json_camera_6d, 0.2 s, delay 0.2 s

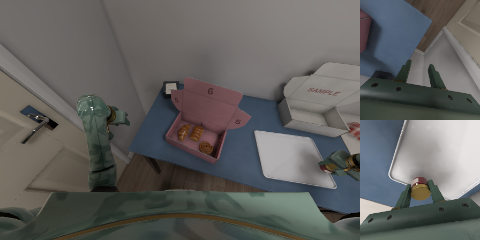R 708 228 573, 17 46 87, -55 -69 47, 43. L -281 17 584, -1 26 96, -100 2 -1, 44. Base. Head 0 55. Camera 654, 0 -57 -82
{"right": {"position": [0.708, 0.228, 0.573], "rotation": [-0.818, 0.558, -0.135, -0.548, -0.689, 0.474], "gripper": 0.043}, "left": {"position": [-0.281, 0.017, 0.584], "rotation": [0.026, 0.964, -0.264, -1.000, 0.024, -0.013], "gripper": 0.044}, "base": [0.000, 0.000, 0.000], "head": [0.000, 0.960]}

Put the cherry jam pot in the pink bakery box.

{"right": {"position": [0.663, 0.173, 0.512], "rotation": [-0.773, 0.612, -0.169, -0.613, -0.651, 0.447], "gripper": 0.033}, "left": {"position": [-0.281, 0.017, 0.584], "rotation": [0.027, 0.964, -0.264, -1.000, 0.024, -0.013], "gripper": 0.044}, "base": [0.000, 0.000, 0.000], "head": [-0.002, 0.961]}
